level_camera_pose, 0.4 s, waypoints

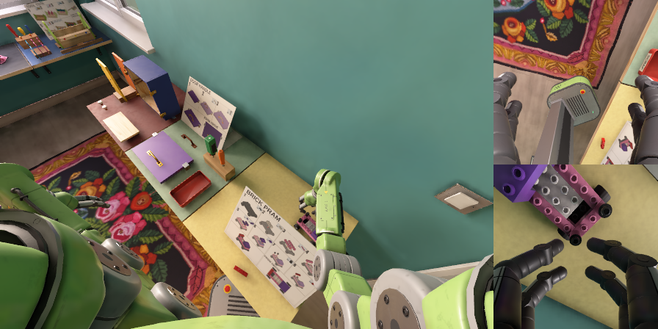R 290 864 346, -1 100 0, -99 -1 13, 25, tips 18 -20 147, 18 20 147, -18 19 146, -18 -19 146. L -531 628 206, 0 100 0, 51 0 86, 126, tips 18 74 147, 18 -74 147, -18 -74 147, -18 74 147. Base. Camera 955, 0 82 57, 100 0 0
R572716336499600500401499513025t500500500i500500500m500500500r500500500 L367657302500600500551500586126t500500500i500500500m500500500r500500500 B500500500

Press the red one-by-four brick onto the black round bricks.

R561684328500600500401500488027t500499500i500501500m500502500r500497501
